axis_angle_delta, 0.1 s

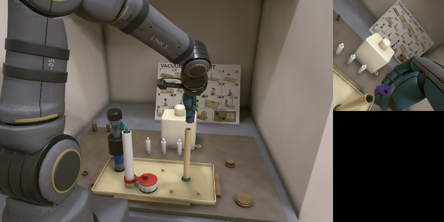R 422 -218 244, 0 0 -100, 100 -4 0, 19, tips 13 22 105, 17 54 105, 4 54 106. Base. Camera -222 -237 541, 91 12 -40, 13 -99 0

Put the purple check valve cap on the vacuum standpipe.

position: -1.1 0.4 -1.5; rotation: 0.09 0.20 0.98 2.2; gripper: 0.5; thumb: 0.1 1.0 -0.3; index: 0.0 -0.5 -0.1; middle: 0.0 -0.4 -0.2
base: 0.0 0.0 0.0
